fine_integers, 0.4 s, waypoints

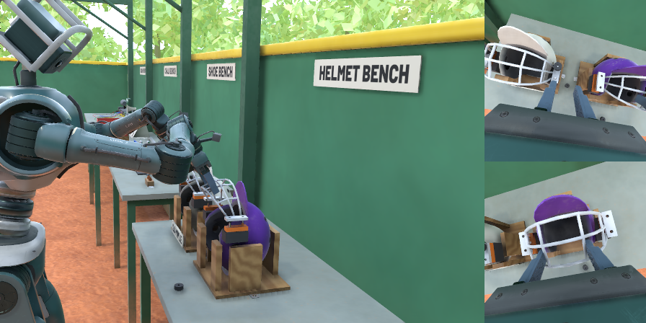R 529 18 303, 48 1 -88, 1 -100 -1, 73. L 506 257 342, 58 1 -81, 2 -100 0, 34. Base. Camera 148 -1361 640, 32 93 -18, 95 -32 3
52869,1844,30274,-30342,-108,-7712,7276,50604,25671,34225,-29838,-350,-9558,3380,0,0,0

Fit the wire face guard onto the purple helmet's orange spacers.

52843,1832,29230,-30337,-100,-7738,5807,50595,25671,34232,-29837,-351,-9560,3380,2,8,0
